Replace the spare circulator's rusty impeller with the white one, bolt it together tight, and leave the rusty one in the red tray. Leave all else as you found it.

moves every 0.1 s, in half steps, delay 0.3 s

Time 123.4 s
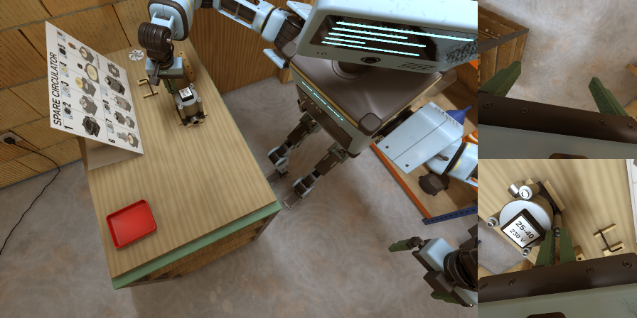C566 R445677392500600500405500470008e473630464 L604657249501600500559500419110e677615272

R501500498498380499500e500500500
R502500499498380499500
R502500499498382499500
R502498501500382500500
R502496501500382500500e501500502
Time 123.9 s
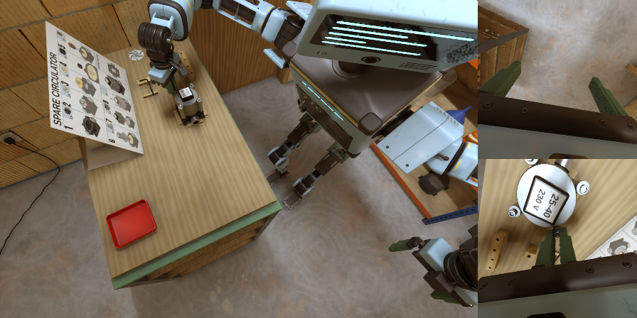C566 R444677392500600500483500401008e473631464 L604657249501600500559500419110e677615272

R502494501500382500500
R502492501500384500500
R502492501500420500500
R502492501500468500500
hold
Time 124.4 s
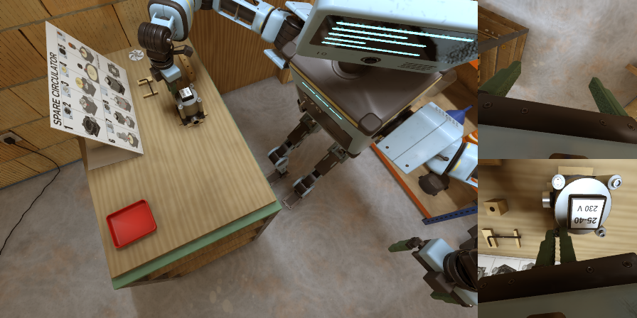C566 R445677392500600500580500440008e473632464 L604657248501600500559500419110e677615272

hold
R500504500501500498510
R500506500500500500504
R500506500500500500500
hold
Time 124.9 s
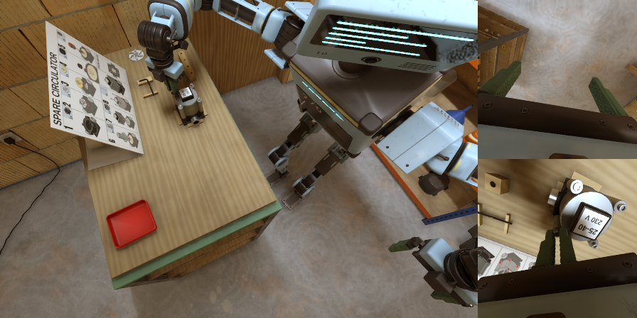C566 R445677392500600500588500452017e473632464 L604657249501600500559500419110e677615272

R500500500
hold
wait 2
R500482500
R504468499500506500500
R524470490500532500500e502484499
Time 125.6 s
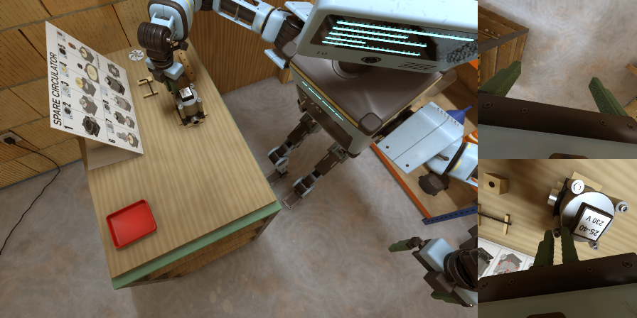C566 R445677392500600500588500452012e473633464 L604657249501600500559500419110e677615272

R544482484502562501540e504482501
R554496481502578501540e502490501
R549510482500576500539e501494498
R530524490500548500500
R511530497
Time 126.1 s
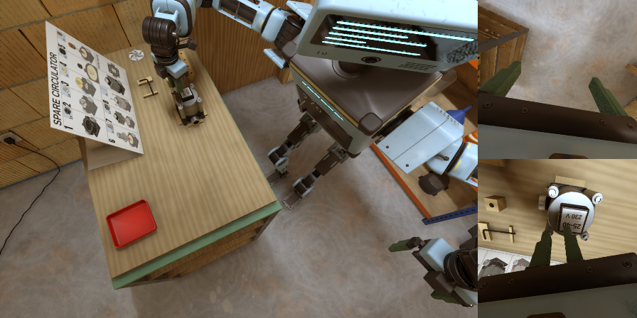C566 R453671390500600500563500422035e473629463 L605657249501600500559500419110e677615272

R502526501
R498518499
hold
hold
R500500500
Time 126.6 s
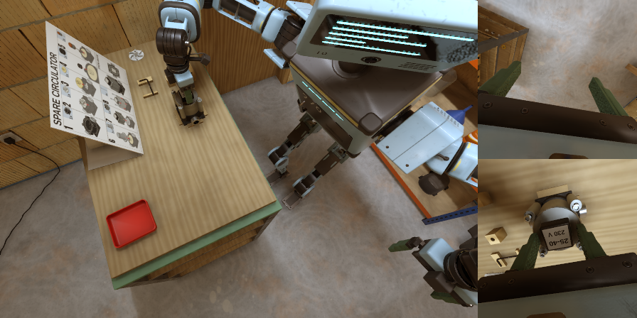C566 R457677388500600500545500411060e473630464 L604657249501600500559500419110e677615272

hold
R500500500500502500460
R500500500500502500460
R500500500501500498460
R499496502501500498490
R499492502500500500490
R499488502500500500490
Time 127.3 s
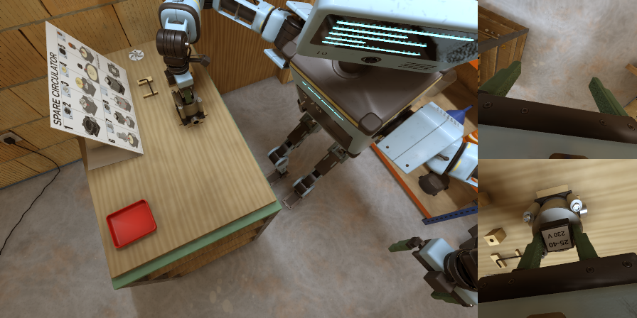C566 R457678388500600500545500411043e473631464 L604657249501600500559500419110e677615272

R500484500
R501482498
R501486498
hold
hold
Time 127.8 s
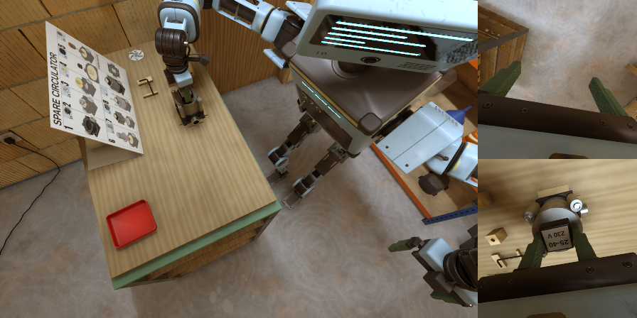C566 R456677389500600500545500411043e473630464 L604657249501600500559500419110e677615272

R502488499499500502500
hold
R500494500
hold
hold
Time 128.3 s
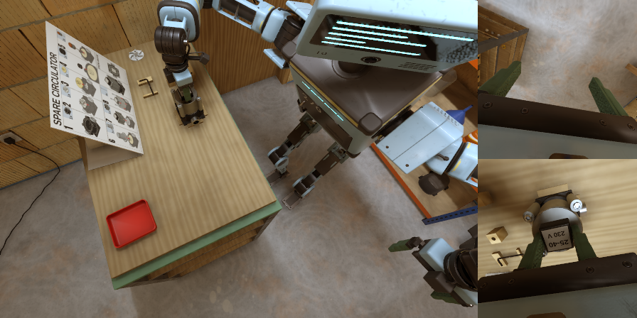C566 R457676388500600500545500411043e473630464 L604657248501600500559500419110e677615272

hold
R502482501
R502470501
R502454501
R502438501
R501432498
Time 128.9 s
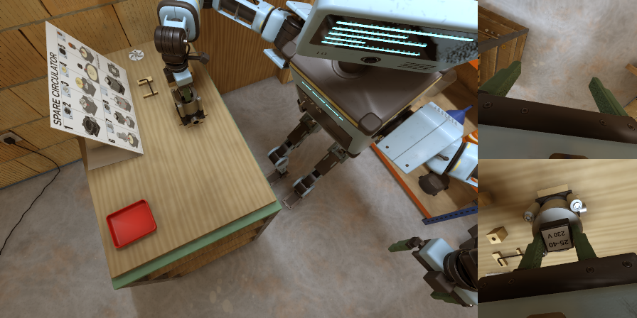C566 R456674388500600500545500411043e473630464 L604657249501600500559500419110e677615272

R501436498
R500432500e503474490
R498424499e504466487
R491408495e503462478
R484398491e502458467
